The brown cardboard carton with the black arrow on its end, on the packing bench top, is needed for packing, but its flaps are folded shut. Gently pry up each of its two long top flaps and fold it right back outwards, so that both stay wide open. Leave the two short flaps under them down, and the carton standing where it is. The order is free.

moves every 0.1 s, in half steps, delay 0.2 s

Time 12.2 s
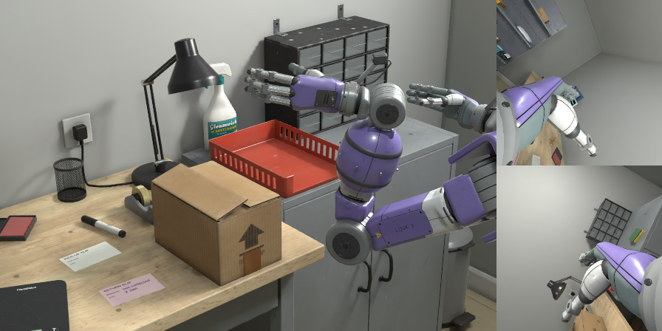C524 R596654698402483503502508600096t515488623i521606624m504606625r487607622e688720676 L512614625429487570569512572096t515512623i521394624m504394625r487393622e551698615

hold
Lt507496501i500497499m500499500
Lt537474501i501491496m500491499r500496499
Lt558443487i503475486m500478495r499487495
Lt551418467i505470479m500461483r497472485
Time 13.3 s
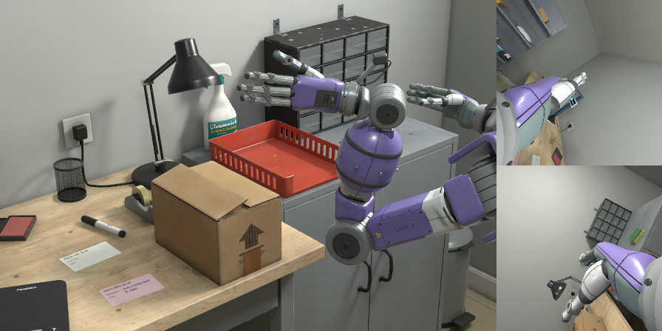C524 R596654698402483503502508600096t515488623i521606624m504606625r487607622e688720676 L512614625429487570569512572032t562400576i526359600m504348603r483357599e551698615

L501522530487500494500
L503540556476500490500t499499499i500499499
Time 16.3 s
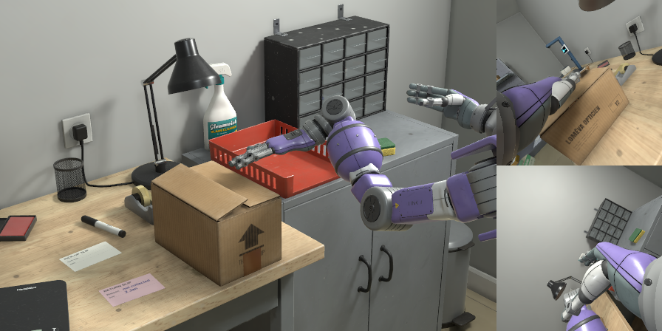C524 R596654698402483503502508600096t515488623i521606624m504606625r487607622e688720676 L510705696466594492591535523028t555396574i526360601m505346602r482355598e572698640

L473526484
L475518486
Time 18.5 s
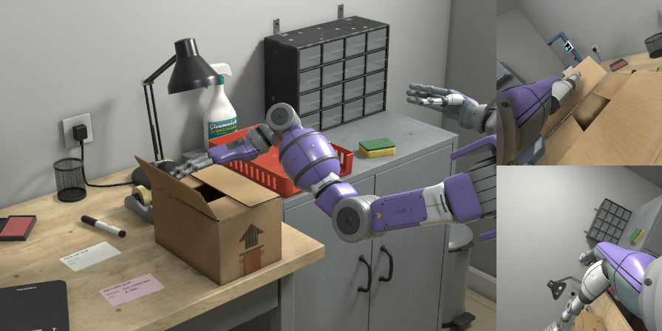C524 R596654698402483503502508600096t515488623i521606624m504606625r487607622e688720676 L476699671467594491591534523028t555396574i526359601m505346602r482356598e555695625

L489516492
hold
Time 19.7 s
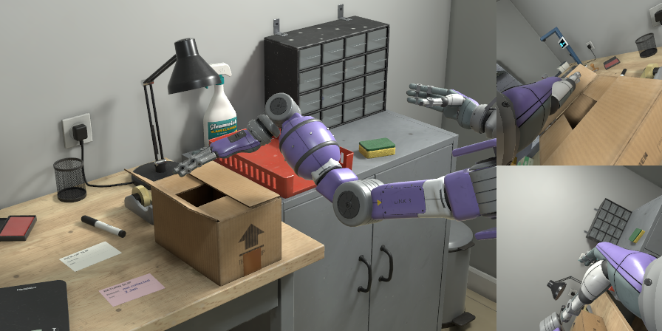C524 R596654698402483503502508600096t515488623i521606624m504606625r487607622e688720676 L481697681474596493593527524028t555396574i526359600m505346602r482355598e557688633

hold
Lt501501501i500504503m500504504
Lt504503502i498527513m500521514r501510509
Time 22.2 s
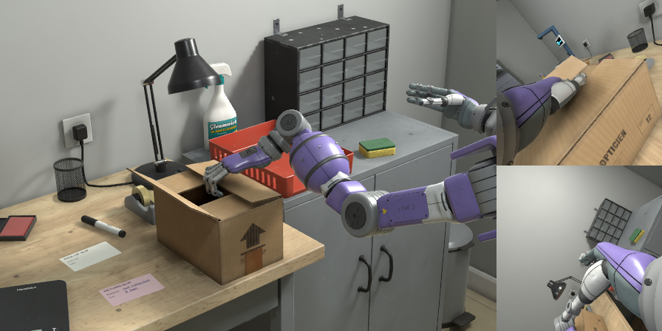C524 R596654698402483503502508600096t515488623i521606624m504606625r487607622e688720676 L487707685473596494593528523000t564404580i523420605m505416611r486422605e561694634

L514458512
L521452519
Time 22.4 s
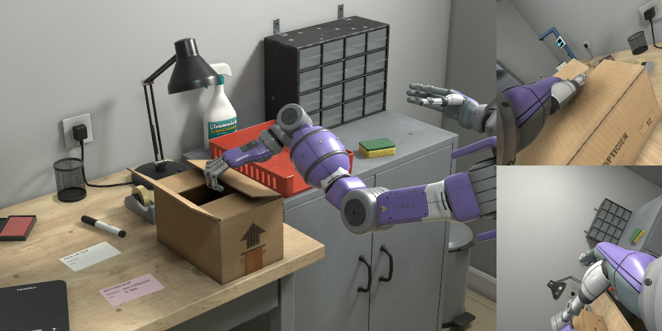C524 R596654698402483503502508600096t515488623i521606624m504606625r487607622e688720676 L488703685473596494593527523000t564404580i523420605m505416611r486422605e561693635

L528452522
L532456525
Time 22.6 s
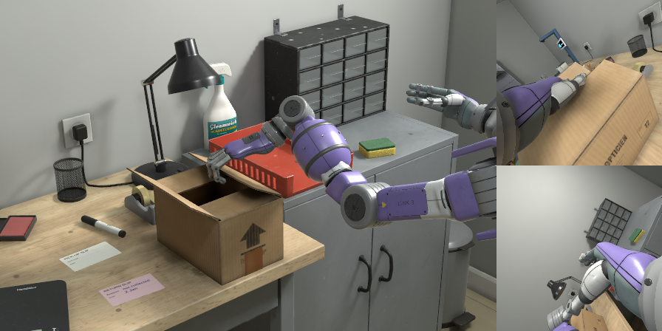C524 R596654698402483503502508600096t515488623i521606624m504606625r487607622e688720676 L490698687473596494593528523000t564404580i523420605m505416611r486422605e561690637

L539462530
L544472533
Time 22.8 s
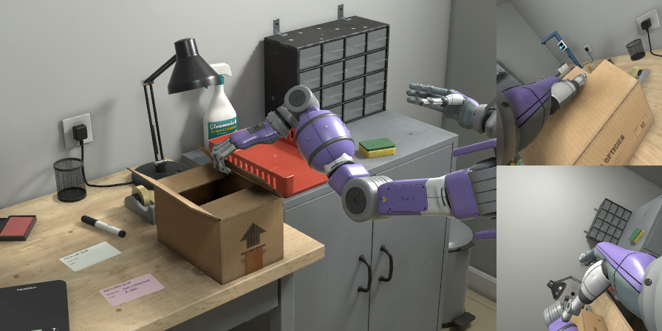C524 R596654698402483503502508600096t515488623i521606624m504606625r487607622e688720676 L493693690473596494593528523000t564404580i523420605m505416611r486422605e563687639

L547482537
L547494537
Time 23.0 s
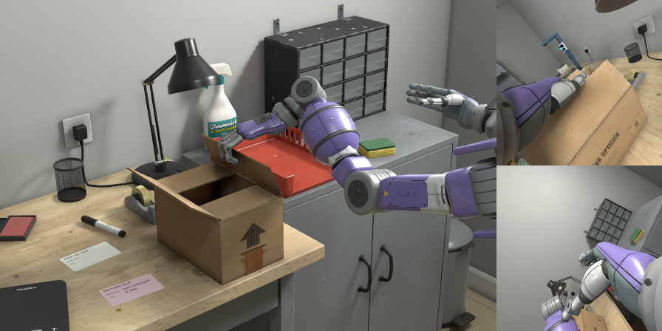C524 R596654698402483503502508600096t515488623i521606624m504606625r487607622e688720676 L498690694473596494593528523000t564404580i523420605m505416611r486422605e565685642

L547506539
L545518537
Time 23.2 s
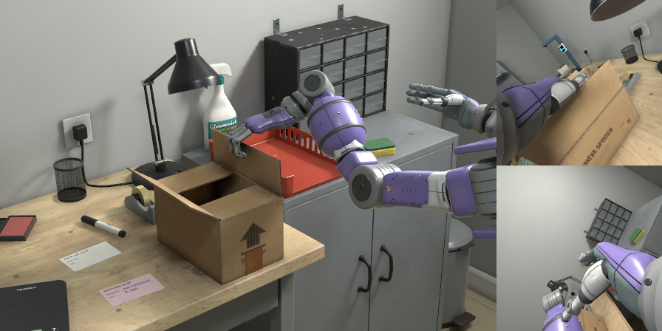C524 R596654698402483503502508600096t515488623i521606624m504606625r487607622e688720676 L503689698473596494593528523000t564404580i523420605m505416611r486422605e568684645

L542524534
L535528527
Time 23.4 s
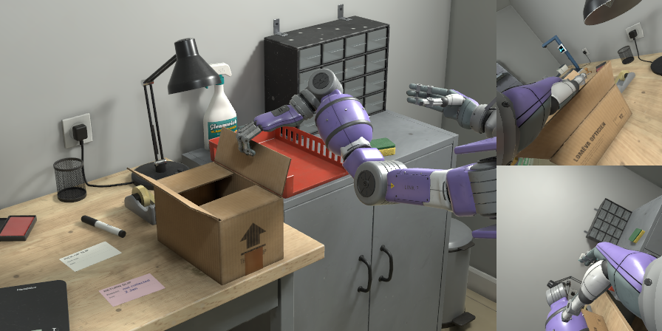C524 R596654698402483503502508600096t515488623i521606624m504606625r487607622e688720676 L508690702473596494593528523000t564404580i523420605m505416611r486422605e571684647

L526524520
L514514510
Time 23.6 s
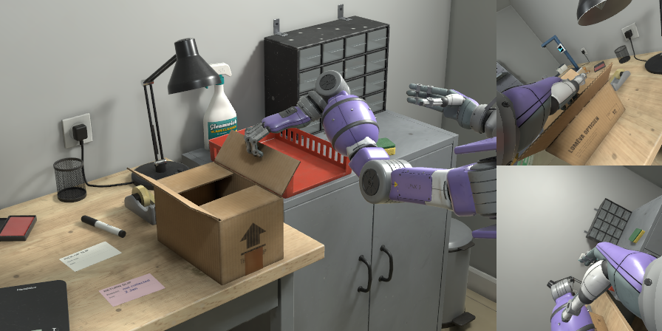C524 R596654698402483503502508600096t515488623i521606624m504606625r487607622e688720676 L512693705473596494593528523000t564404580i523420605m505416611r486422605e573684649

hold
hold
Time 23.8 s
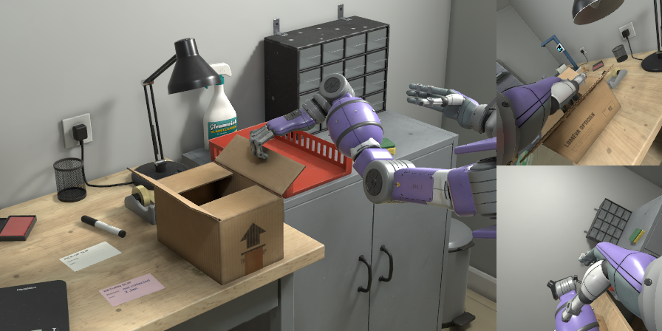C524 R596654698402483503502508600096t515488623i521606624m504606625r487607622e688720676 L514695706473596494593528523000t564404580i523420605m505416611r486422605e574685649

hold
L500486498
L499468496500498500500
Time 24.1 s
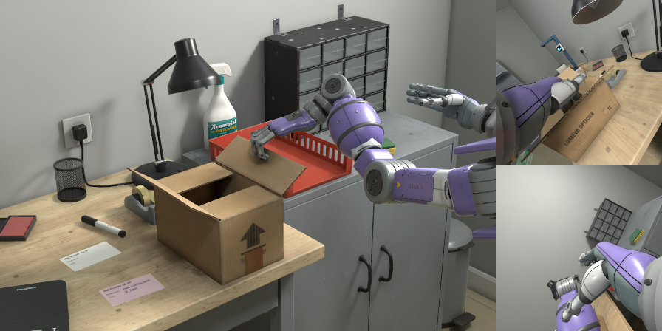C524 R596654698402483503502508600096t515488623i521606624m504606625r487607622e688720676 L514695706473596494593528523000t564404580i523420605m505416611r486422605e575685649

L499446484
L501430471e479482495
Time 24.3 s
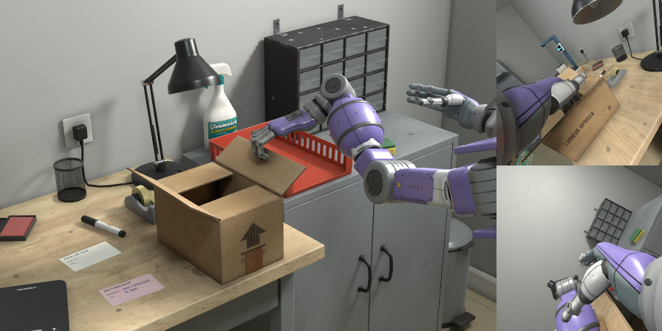C524 R596654698402483503502508600096t515488623i521606624m504606625r487607622e688720676 L514693706473596494593528523000t564404580i523420605m505416611r486422605e574683650

L503422455
L505424442
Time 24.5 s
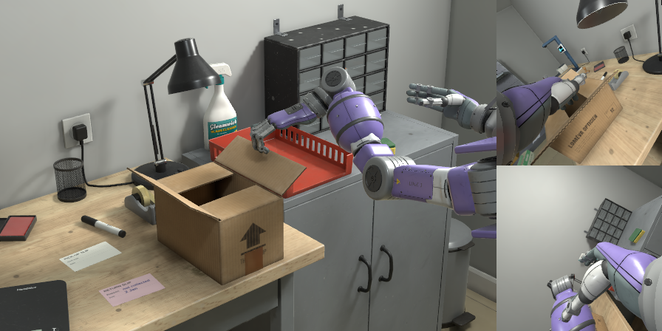C524 R596654698402483503502508600096t515488623i521606624m504606625r487607622e688720676 L514687704473596494593528524000t564404580i523420605m505416611r486422605e572682649

L507432432e502508498
L505446432e524516508
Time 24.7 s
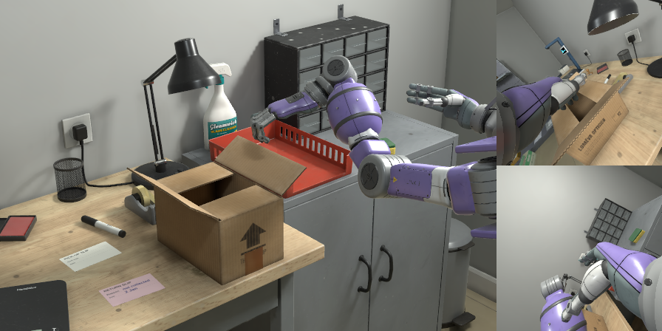C524 R596654698402483503502508600096t515488623i521606624m504606625r487607622e688720676 L514678698473596494593528524000t564404580i523420605m505416611r486422605e569681648

L505466442e524514508
L502482461e513510504
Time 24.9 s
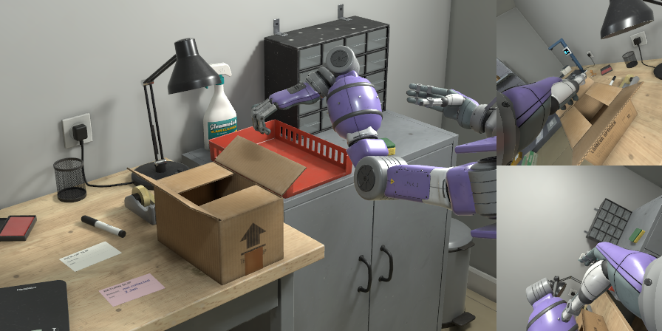C524 R596654698402483503502508600096t515488623i521606624m504606625r487607622e688720676 L515671691473596494593527524000t564404580i523420605m505416611r486422605e572683648

L501490480e507502503
hold
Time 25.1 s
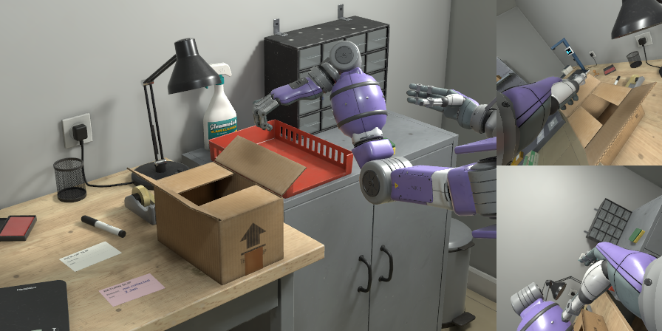C524 R596654698402483503502508600096t515488623i521606624m504606625r487607622e688720676 L515668685473596494593527524000t564404580i523420605m505416611r486422605e573684649

hold
hold
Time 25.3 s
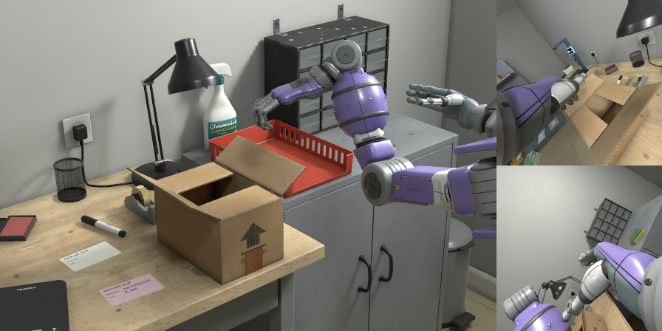C524 R596654698402483503502508600096t515488623i521606624m504606625r487607622e688720676 L516667684473596494593527524000t564404580i523420605m505416611r486422605e573684649

hold
hold
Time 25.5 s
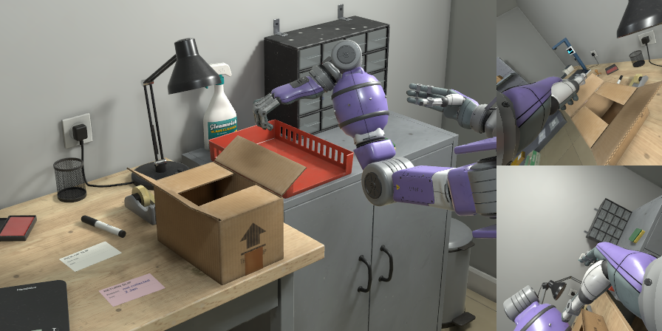C524 R596654698402483503502508600096t515488623i521606624m504606625r487607622e688720676 L516667684473596494593528524000t564404580i523420605m505416611r486422605e573684649

hold
hold
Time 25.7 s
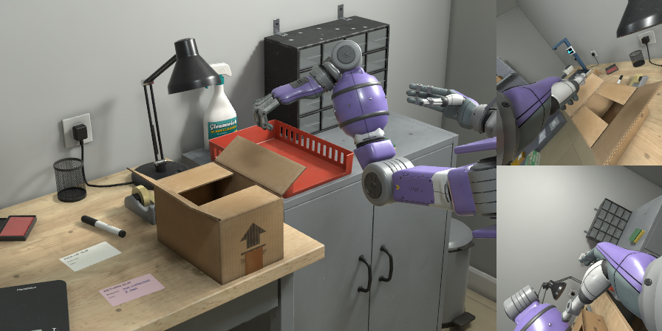C524 R596654698402483503502508600096t515488623i521606624m504606625r487607622e688720676 L516667684473596493593528524000t564404580i523420605m505416611r486422605e573684649

hold
hold
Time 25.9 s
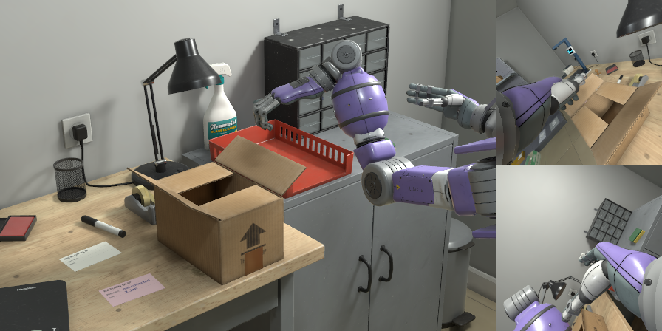C524 R596654698402483503502508600096t515488623i521606624m504606625r487607622e688720676 L516667684473596493593528524000t564404580i523420605m505416611r486422605e573684649

hold
hold
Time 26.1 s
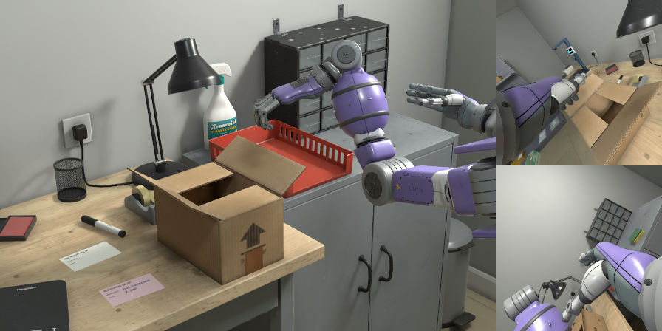C524 R596654698402483503502508600096t515488623i521606624m504606625r487607622e688720676 L516667684473596493593528524000t564404580i523420605m505416611r486422605e573684649

hold
hold
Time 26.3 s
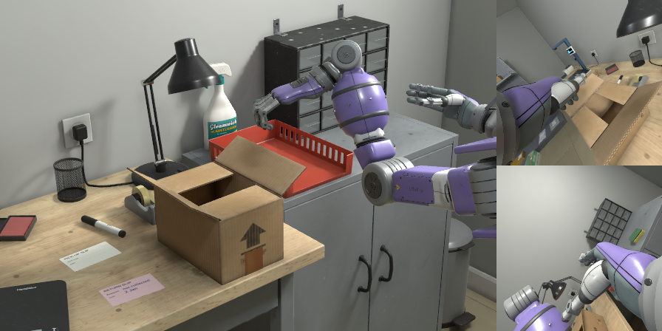C524 R596654698402483503502508600096t515488623i521606624m504606625r487607622e688720676 L516667684473596493593528524000t564404580i523420605m505416611r486422605e573684649

done
